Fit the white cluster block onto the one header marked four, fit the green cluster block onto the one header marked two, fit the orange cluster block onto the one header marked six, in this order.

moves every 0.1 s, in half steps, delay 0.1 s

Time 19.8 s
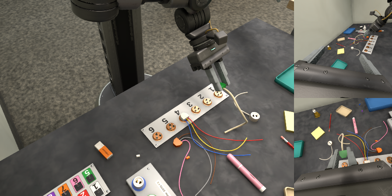C551 R555627356542573446422500438025e477556363 L621590421477529407416543534110e613597535

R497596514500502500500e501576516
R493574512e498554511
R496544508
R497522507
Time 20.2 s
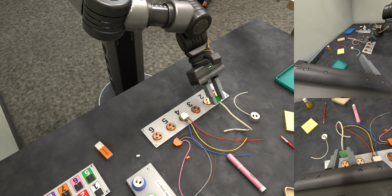C551 R556645359541573445420500440025e478569366 L621590420477529407416543534110e613597535

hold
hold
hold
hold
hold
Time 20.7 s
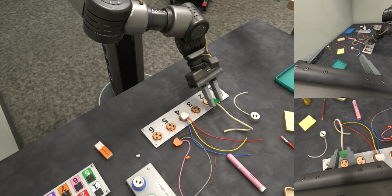C551 R556648359541573445420500440025e478571366 L621590421477529407416543534110e613597535

R491502515509502506500
R484506530518502512500
R483510535523502516500
R485510529522502515500
R492510517514502510500
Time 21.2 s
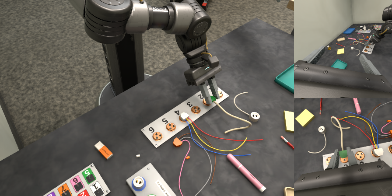C551 R554649364536579451420500440025e479571367 L621590421477529407416543534110e613597535

R496510508
R499510503
R500510500
R500510500
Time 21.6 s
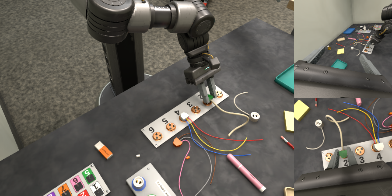C551 R552651366532584456419500441025e479572368 L621590421477529407416543534110e613597535

R500514500
R499520498
R501526497
R502526496
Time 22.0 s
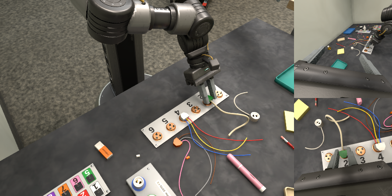C551 R553652366532583455419500441025e480573368 L621590421477529407416543534110e613597535

hold
hold
hold
hold
